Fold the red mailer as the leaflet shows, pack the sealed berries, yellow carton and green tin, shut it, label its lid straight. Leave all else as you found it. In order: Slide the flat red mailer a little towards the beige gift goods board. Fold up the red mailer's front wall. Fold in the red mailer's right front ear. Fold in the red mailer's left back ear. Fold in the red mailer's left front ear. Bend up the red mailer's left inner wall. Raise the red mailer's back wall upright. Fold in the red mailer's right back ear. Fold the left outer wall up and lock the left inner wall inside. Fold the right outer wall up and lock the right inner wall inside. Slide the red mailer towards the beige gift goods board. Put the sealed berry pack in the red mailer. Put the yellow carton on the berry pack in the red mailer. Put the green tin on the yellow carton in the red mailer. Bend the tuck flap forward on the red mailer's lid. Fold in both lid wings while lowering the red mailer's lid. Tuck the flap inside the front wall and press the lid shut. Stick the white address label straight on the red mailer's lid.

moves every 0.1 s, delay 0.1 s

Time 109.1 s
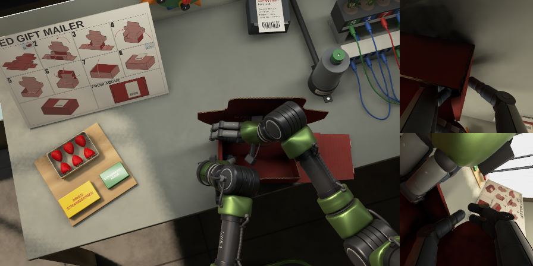C572 R508813351416553513448415509008t500488643i512513645m488513645e592779273 L510831337516588544402518501005t500510643i512489646m488488645e505784228

R504520499
R504522499t500491503
R503523500t500485506
R503522500t500480508
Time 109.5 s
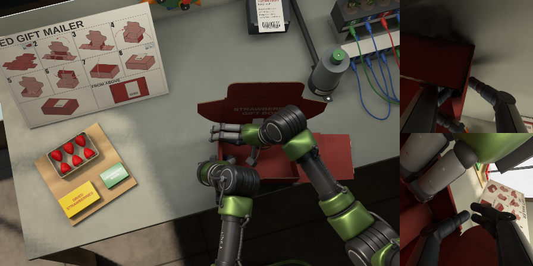C572 R509817351416553514448415508000t500499638i512516647m488516646e593779272 L510831337516588544402517500005t500510643i512489646m488488645e505784228

R503522500t500473511
R502520500t500470512
R501519500t500466513
Rt500461514 Lt500497499i500502499m500505498
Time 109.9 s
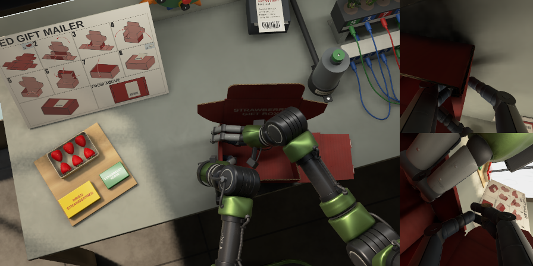C572 R510819350416552514448415508000t500506635i512516647m488516646e593779272 L510831337516588544402517500005t500510643i512489646m488488646e505784228

Rt500457514 Lt500501500i500499500m500499500
Rt500452514 Lt500502500i500498500m500498500
Rt500450514 Lt500503500i500497500m500497500
Rt500450514 Lt500503500i500497500m500497500
